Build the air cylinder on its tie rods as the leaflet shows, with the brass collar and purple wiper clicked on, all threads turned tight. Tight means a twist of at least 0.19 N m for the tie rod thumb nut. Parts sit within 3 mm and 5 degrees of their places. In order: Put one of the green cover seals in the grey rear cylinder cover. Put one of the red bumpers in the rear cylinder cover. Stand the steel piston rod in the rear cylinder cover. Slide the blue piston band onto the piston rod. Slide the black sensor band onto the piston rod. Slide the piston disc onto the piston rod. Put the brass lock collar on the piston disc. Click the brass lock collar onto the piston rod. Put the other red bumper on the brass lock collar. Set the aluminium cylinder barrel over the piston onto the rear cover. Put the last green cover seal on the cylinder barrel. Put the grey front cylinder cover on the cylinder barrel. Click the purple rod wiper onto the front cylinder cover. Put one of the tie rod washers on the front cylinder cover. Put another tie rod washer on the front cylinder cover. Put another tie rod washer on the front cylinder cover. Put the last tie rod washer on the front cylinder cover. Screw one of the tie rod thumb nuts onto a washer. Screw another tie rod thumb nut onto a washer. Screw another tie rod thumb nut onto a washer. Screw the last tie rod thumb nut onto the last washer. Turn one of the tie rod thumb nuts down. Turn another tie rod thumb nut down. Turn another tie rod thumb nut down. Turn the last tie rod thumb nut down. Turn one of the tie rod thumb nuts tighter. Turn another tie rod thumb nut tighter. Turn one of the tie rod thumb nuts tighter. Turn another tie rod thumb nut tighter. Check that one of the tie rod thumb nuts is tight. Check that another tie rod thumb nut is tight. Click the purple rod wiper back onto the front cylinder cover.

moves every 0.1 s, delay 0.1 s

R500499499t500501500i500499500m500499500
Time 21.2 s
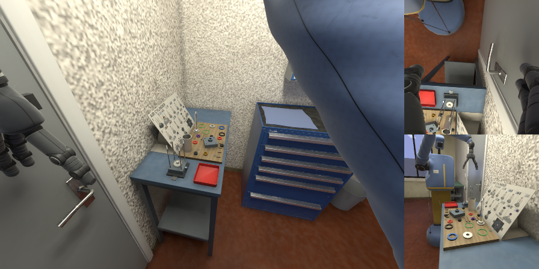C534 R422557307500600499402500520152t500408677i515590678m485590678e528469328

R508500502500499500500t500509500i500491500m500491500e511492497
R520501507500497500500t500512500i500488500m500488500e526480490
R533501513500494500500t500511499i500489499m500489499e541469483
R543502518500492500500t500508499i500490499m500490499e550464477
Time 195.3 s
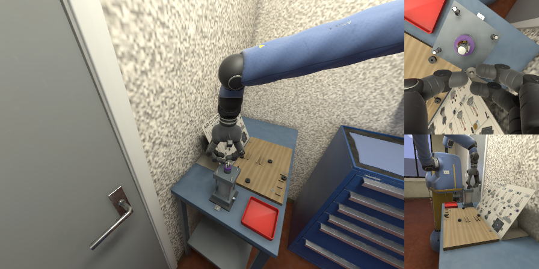C534 R527606366500600500400500508006t500483659i515515661m485508659e622484327

R499511499t500509495m500495497
R498509499t500503498i500497498m500499499
Rt500498500i500501500m500504502
R499499499t500497500i500502500m500506502
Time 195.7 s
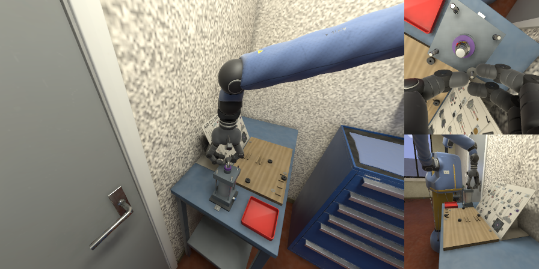C534 R527609366500600500400500508004t500484659i515515661m485505657e621486328

Rt500495500i500504500m500506501
Rt500497500m500509501
Rt500499500i500501499m500508501
hold
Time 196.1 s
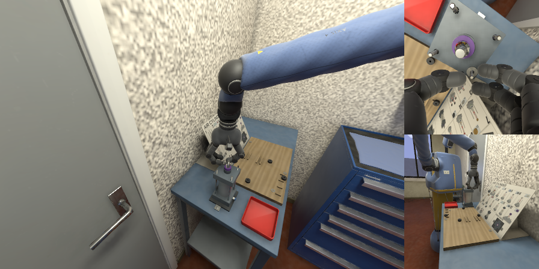C534 R527609366500600501400500508013t500480659i515518661m485512659e622486328

hold
hold
R498487499
R501475499e504487489
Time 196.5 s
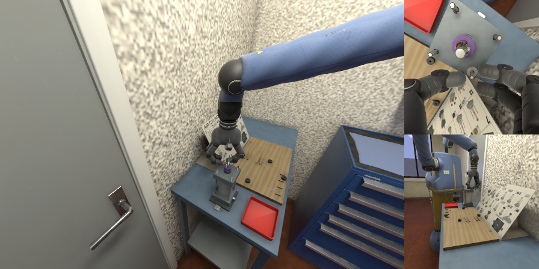C534 R527609366500600500400500508015t500480659i515518660m485518660e622486328

R512469497500503500500e513484481
R525473496500505500500t500497500i500503500m500504500e524489476
R538489495500507500500t500496500i500504500m500505500e534501477
R545506495499508500500i500504500e538511481
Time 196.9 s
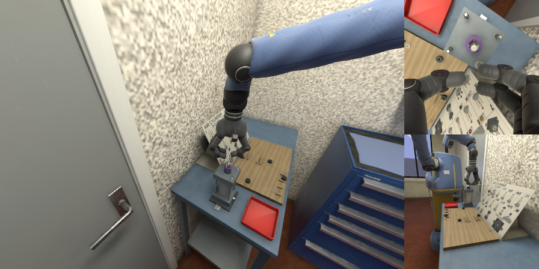C534 R534598365500600501401500513018t500479659i515519660m485520660e631480318

R546518495499508500500e538518484
R544522496500507500500e536520484
R542525495500507499500e534521485
R541526494500507499500e532522485
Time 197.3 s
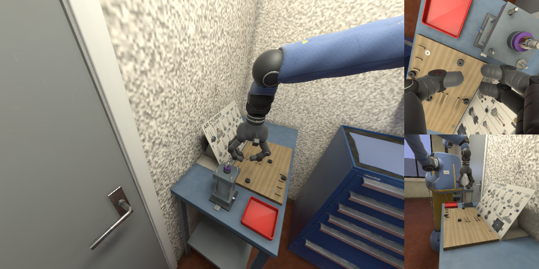C534 R554606363499600500403499524024t500476659i515522660m485523660e646488311

R540528494500507499500e531524486
R539529495500507500500e530525485
R538531496500508500500e529525485
R536532496501508499500e527526486
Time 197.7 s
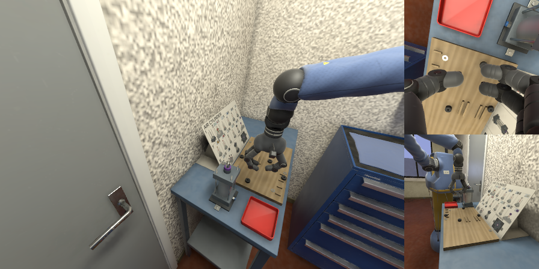C534 R569617361499600500406500533024t500476659i515522660m485523660e656495306

R533534496501507499500e524527488
R530534496500507499500e521526490
R521530497500506499500e516522494
R512523498501504500500e509517497
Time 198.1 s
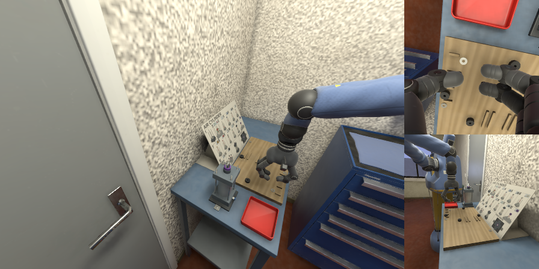C534 R585634360500600499410500544024t500476659i515522660m485523660e666508301

R504512498e505510498
Re503504498
R498498499500500499500
hold
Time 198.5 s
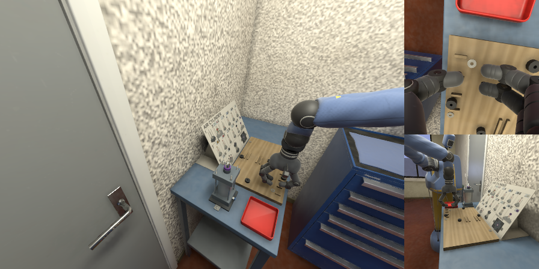C534 R587639359499600500411499546024t500476659i515522660m485523660e667510301

hold
R500507499
R500514498
R499519498
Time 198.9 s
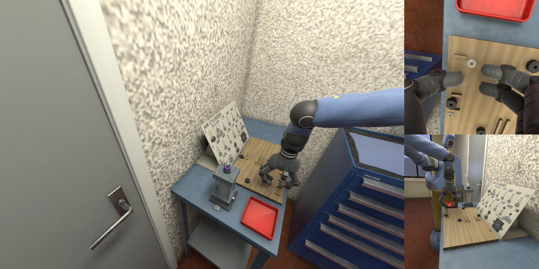C534 R587641359500600500411500546024t500476659i515523660m485523660e667512302

R499519499
R499515499
R499509499
hold
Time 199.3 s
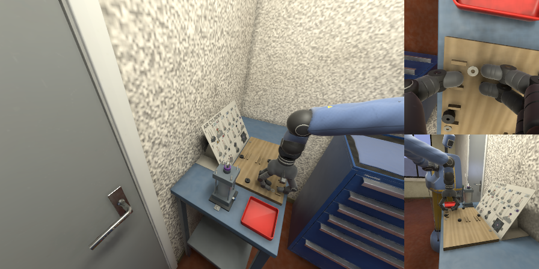C534 R587648359500600500411500546024t500476659i515522660m485523660e667516304

hold
Rt500506500i500496500m500496500
Ri500495500m500495500
R498500500t500506500
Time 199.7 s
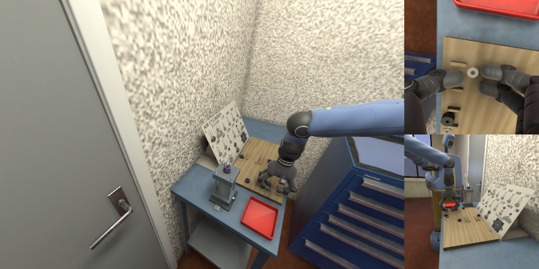C534 R587649359500600500411500546019t500479658i515521660m485521660e668516304

Ri500496500m500495500
Rt500502500i500496500m500495500
Rt500502500i500496500
Rt500499500i500499500m500496500
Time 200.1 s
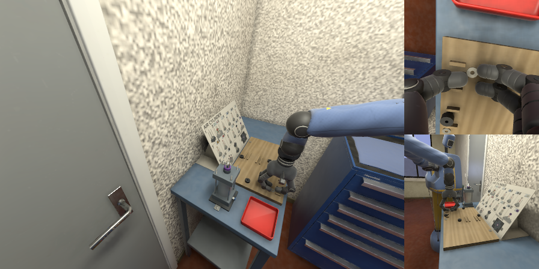C534 R587649359500600500411500546010t500483658i515516660m485515660e667516305

Rt500498500i500501500m500496500
Rm500496500
Rm500496501
Rm500496501
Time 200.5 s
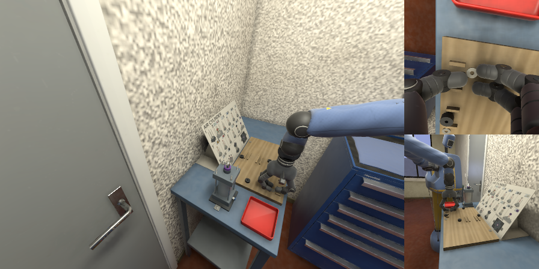C534 R587649359500600500411500546009t500482658i515516659m485510659e667516305

Rt500502500i500499500m500501500
Rt500504499i500498500m500500499
Ri500497500
hold
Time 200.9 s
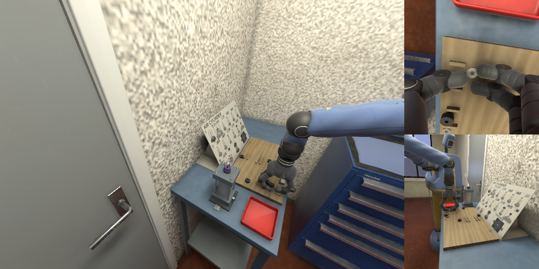C534 R587649359500600500411500546007t500483658i515516659m485509659e667516305

Rm500499500
Rt500503499
Ri500497499
hold
R499500499
hold
R499499499
R499495499
R498488499500499500500
R496474499500493500500t500502499e501485492
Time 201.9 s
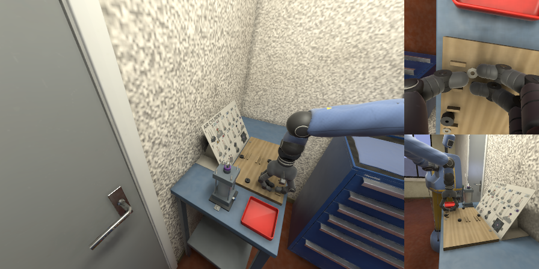C534 R587648359500600500411500546005t500484658i515516660m485508659e668515304

R491461498500485500500t500501500i500497499e497475491
R483454496500478500500e492471494
R475453495500473499500e487471499
R469455496500471499500t500502499i500497499e482471504
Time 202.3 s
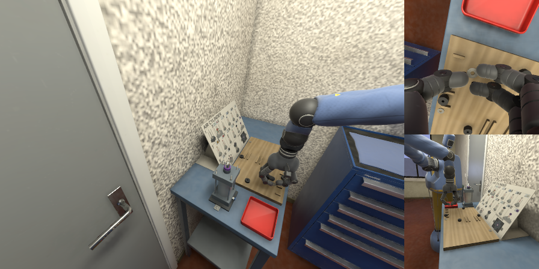C534 R584634358499600500404499528006t500484659i515516660m485508659e666506301

R465458496499471499500t500503498e480471506
R463460495499471500500i500496498m500499500e478471506
R461461494499471500500
R460462494500471500500
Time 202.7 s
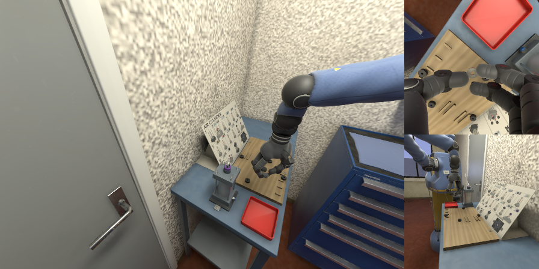C534 R568614357500600500402500480005t500484659i515516660m485508659e654490304

R459464494500470500500
R458466493499470500500e472474507
R456468493499471500500e469473507
R454470493499471500500
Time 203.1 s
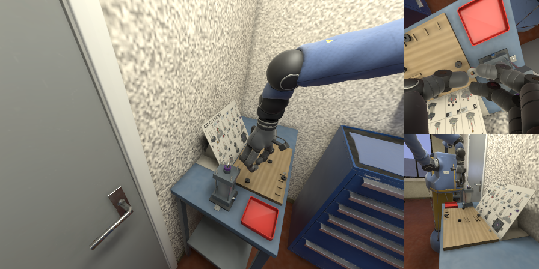C534 R551600354500600500420500441005t500484658i515516660m485507659e641478307

R453472493500471500500
R452476493500471500500e466481510
R451482493500471500500e464483511
R451495493499472500500e463491517
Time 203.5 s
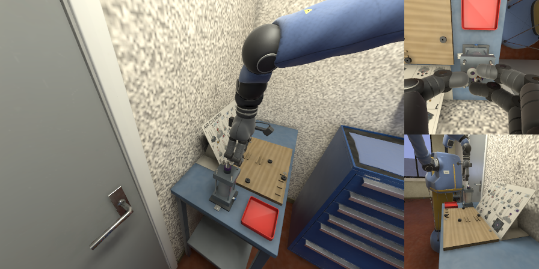C534 R532589352500600501452501412005t500484658i515516660m485507659e625468312

R455509494499473500500e466499522
R470520496500477501500e478507520
R485523497500483501500
R496516498500491501500
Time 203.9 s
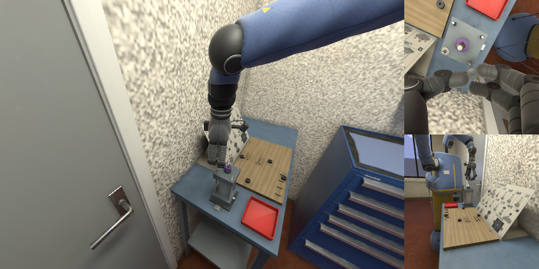C534 R517593350501600500487500401005t500484658i515516660m485507659e614469320

Rt500503499
Rt500502499i500496498m500501500
hold
R498501499
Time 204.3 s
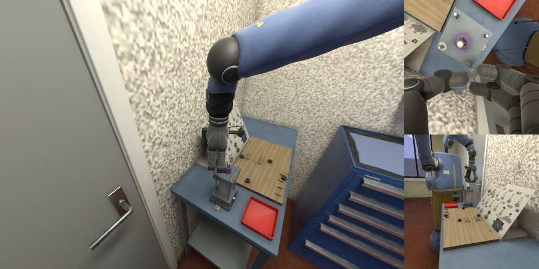C534 R516596350500600500492500400005t500484659i515516660m485507659e614470320

R500510503
R501519505
R501519504
R499514501
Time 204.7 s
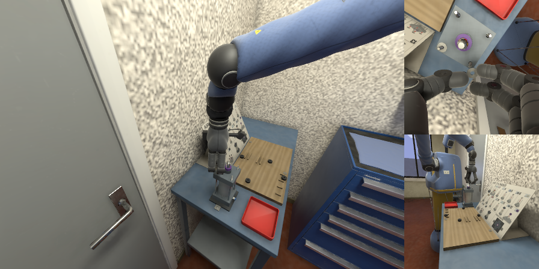C534 R517602351500600500492500400005t500484659i515516660m485508659e614474324

R498509499
R498506499
hold
Ri500498500
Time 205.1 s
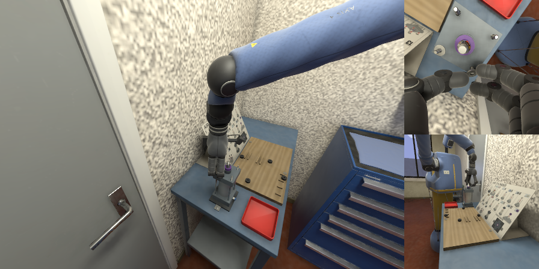C534 R517606351500600500492500400004t500485658i515514659m485508659e613476326

R499500499500499500500
hold
Rt500501500
hold
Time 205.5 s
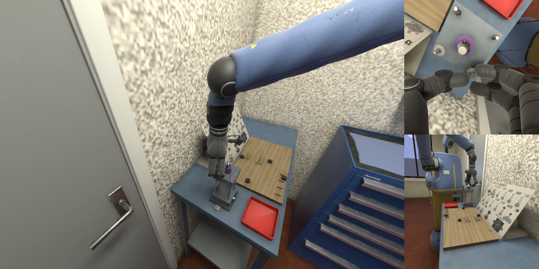C534 R517606351500600500493500400003t500485658i515514660m485508659e613476326

Rm500499500
hold
Ri500498499
hold
hold
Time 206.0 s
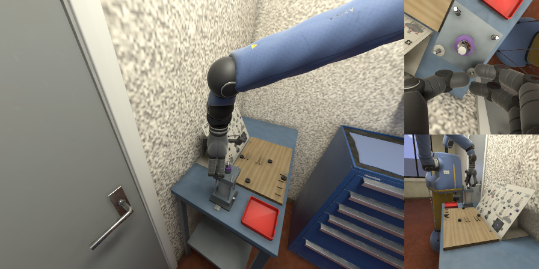C534 R517606351500600500492500400002t500486658i515514660m485507659e613476326

R499505499t500503499i500497499m500499500e500502502
R499510499t500502499i500498499
R499509499t500501500i500499500
Rt500499500i500501500m500501500
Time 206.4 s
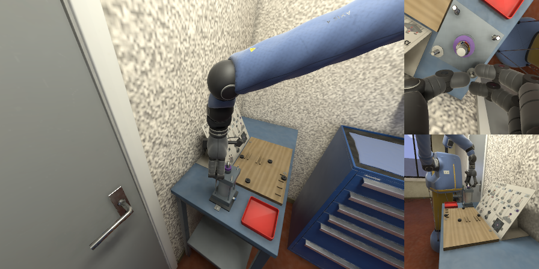C534 R517609351500600500492500400001t500486658i515513660m485506659e613477327

Rt500497500i500503500m500503500
Rt500495500i500504500m500505500
Rt500495500i500505500m500509500
Rt500497500i500502500m500509501
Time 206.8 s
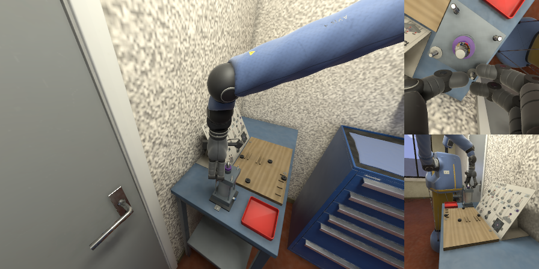C534 R517609351500600500492500400008t500482658i515516660m485510659e613477327

hold
hold
hold
hold
R499485499
